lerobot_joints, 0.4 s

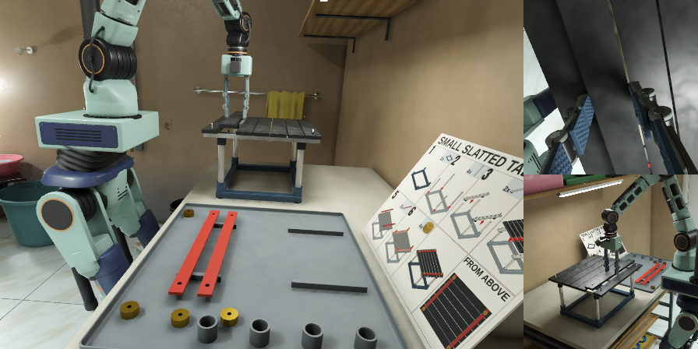R joints 17 22 62 120 -24 52 -31, 346 232 254, 0 0 -100, 100 -1 0, 46. Torso joints 418. Base. Camera 474 -890 362, -2 96 -28, 100 4 5
{"j1.pos": 17.2, "j2.pos": 21.6, "j3.pos": 62.2, "j4.pos": 119.6, "j5.pos": -24.0, "j6.pos": 52.3, "j7.pos": -30.7, "grip.pos": 33, "t1.pos": 418.5, "forward.pos": 0.0, "left.pos": 0.0, "turn_left.pos": 0.0}

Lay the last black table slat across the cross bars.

{"j1.pos": 16.5, "j2.pos": 22.1, "j3.pos": 61.5, "j4.pos": 119.9, "j5.pos": -24.8, "j6.pos": 51.7, "j7.pos": -30.2, "grip.pos": 26, "t1.pos": 418.5, "forward.pos": 0.0, "left.pos": -0.2, "turn_left.pos": 0.0}
